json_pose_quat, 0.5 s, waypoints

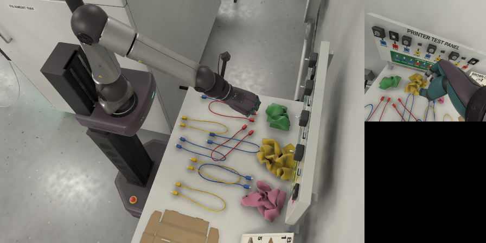R 556 67 361, 13 32 -94, 98 -19 7, 13, tips 15 25 124, 16 63 125, 6 43 74, -9 40 66, -21 39 60. Base. Camera 635 -531 1276, -27 45 -85, 94 30 -14
{"arm": {"position": [0.556, 0.067, 0.361], "rotation": [0.083, -0.756, -0.631, -0.152], "gripper": 0.013, "thumb": [0.015, 0.025, 0.124], "index": [0.016, 0.063, 0.125], "middle": [0.006, 0.043, 0.074], "ring": [-0.009, 0.040, 0.066], "little": [-0.021, 0.039, 0.060]}, "base": [0.000, 0.000, 0.000]}

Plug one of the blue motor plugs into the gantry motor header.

{"arm": {"position": [0.559, 0.019, 0.211], "rotation": [0.097, -0.731, -0.600, -0.310], "gripper": 0.014, "index": [0.015, 0.067, 0.126], "middle": [0.006, 0.044, 0.074], "ring": [-0.010, 0.040, 0.066], "little": [-0.021, 0.039, 0.059]}}
